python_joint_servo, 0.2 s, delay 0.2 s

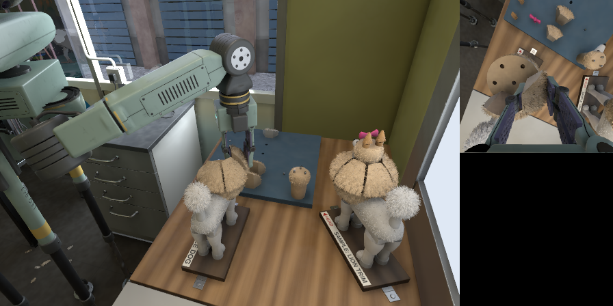R joints 71 110 -75 91 -70 104 -72, 696 -188 221, 0 0 -100, 99 13 0, 34. Torso joints 619. Base. Camera 664 -747 631, 2 82 -57, 100 -7 -7
arm.servo_j([1.238, 1.915, -1.304, 1.589, -1.214, 1.813, -1.263])
arm.gripper.move(0.034)
torso.move(0.619)
base.move(0.000, 0.000, 0.000)

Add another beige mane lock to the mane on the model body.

arm.servo_j([1.243, 1.902, -1.312, 1.605, -1.224, 1.801, -1.258])
arm.gripper.move(0.031)
